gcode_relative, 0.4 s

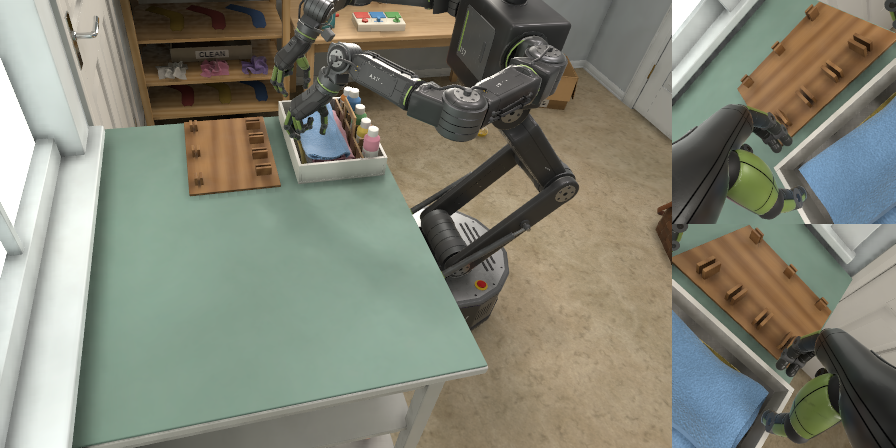R 565 -100 926, -17 0 -99, 97 17 -17, 47, tips 15 16 124, 24 78 125, 7 78 125, -10 40 66, -22 39 60. L 567 117 928, -17 1 -99, -97 16 17, 47, tips 15 -16 124, 24 -78 125, 6 -78 126, -10 -40 66, -21 -39 60. Base. Camera 816 1180 1682, -22 -68 -70, -97 24 7

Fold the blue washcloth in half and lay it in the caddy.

T1 G91 G1 X0.5 Y-11.8 Z29.4 A0.0 B-3.9 C0.0 S62.9
T1 M100 (thumb) -0.2 -6.7 0.0
T1 M100 (index) 0.0 6.9 0.0
T1 M100 (middle) 0.1 6.9 0.0
T2 G91 G1 X0.6 Y11.1 Z29.4 A-0.3 B-3.9 C0.0 S62.3
T2 M100 (thumb) -0.2 6.6 0.0
T2 M100 (index) 0.0 -7.6 0.0
T2 M100 (middle) 0.0 -7.1 0.0
